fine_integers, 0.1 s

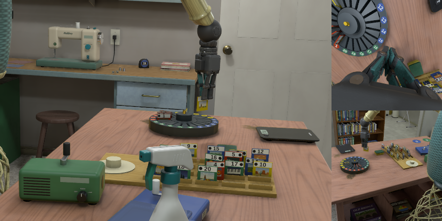R 863 -116 928, 0 0 -100, 30 -96 1, 2. Base. Camera -16 -1784 1271, 39 90 -21, 92 -39 4
86308,-11632,92765,31012,4698,10,223,0,0,0

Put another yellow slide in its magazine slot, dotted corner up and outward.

88090,-5585,92817,30767,6320,34,1,-2,0,-5
